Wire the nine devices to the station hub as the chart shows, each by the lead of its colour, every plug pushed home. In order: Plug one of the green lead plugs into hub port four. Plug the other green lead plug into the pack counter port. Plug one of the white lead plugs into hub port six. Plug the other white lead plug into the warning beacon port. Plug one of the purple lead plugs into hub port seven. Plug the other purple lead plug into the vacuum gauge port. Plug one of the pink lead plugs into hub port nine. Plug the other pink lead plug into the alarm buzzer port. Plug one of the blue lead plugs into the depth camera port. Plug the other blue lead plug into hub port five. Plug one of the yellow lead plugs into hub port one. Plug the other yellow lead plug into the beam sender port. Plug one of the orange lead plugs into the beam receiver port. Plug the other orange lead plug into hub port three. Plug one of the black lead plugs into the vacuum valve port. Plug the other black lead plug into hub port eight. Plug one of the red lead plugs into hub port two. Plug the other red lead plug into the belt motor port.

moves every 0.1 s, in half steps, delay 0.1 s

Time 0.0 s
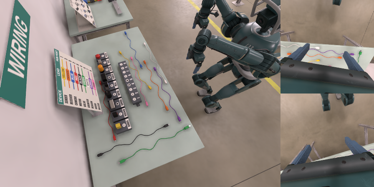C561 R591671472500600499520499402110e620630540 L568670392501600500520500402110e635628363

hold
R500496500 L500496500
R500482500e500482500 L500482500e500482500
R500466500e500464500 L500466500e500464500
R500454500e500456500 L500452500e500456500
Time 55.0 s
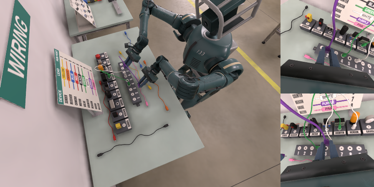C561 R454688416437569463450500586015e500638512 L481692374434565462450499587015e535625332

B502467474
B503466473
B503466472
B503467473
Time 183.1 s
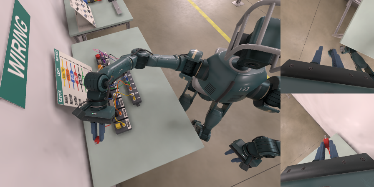C561 R450623270489568428401500516015e486622366 L602695261485598490447500585030e683625260

R531488429
R536494431496498501500
R546496446497492503500
R554498465500488500500
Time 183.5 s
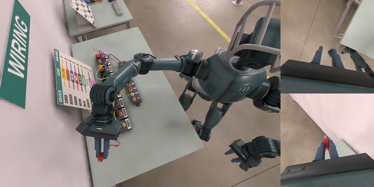C561 R458620254491565425401500513015e491620355 L602695261485598490447500585030e683625260

R568500487502482499500
R580502508503476500500
R589504527506472500500
R595506538507468499500
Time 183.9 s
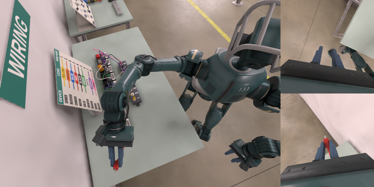C561 R473620253501566425400500499015e489621358 L602695261485598490447500585030e683625260

R597508541507468499500
R599510542507466499500e489502533
R593518542507466499500
R590530544507464502500
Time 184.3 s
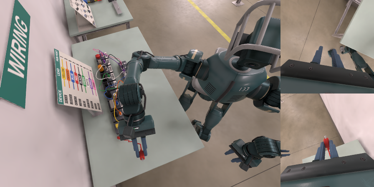C561 R494622262518570431403500475015e486622365 L602695261485598490447500585030e683625260

R584546544507464502500
R580554545510462502500
R578560546510462502500
R578564546508462504500
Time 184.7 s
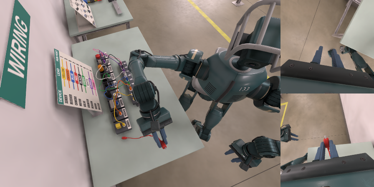C561 R512632271534574442414500450015e484627369 L602695261485598490447500585030e683625260

R576566546507462505500
R577568548507460505500e495514507
R577566545508462506500e497510503
R573564543508464506500e497518490
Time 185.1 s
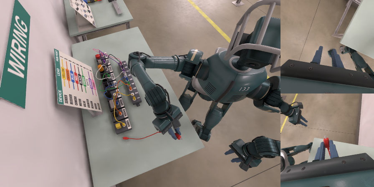C561 R531648282546579459434500425015e482631370 L602695261485598490447500585030e683625260

R569570541508464509500e497520484
R561576538506464510500e500514482
R550580531509466514500
R542584528509466516500
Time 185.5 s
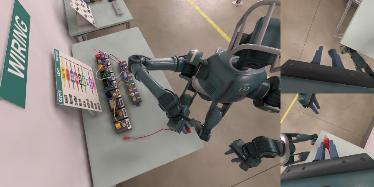C561 R543663289548584474453500412015e482635366 L602695261485598490447500585030e683625260

R536590524508468519500
R532592523507468520500
R529592522505468522500e512510456
R529592522505470522500e515508453
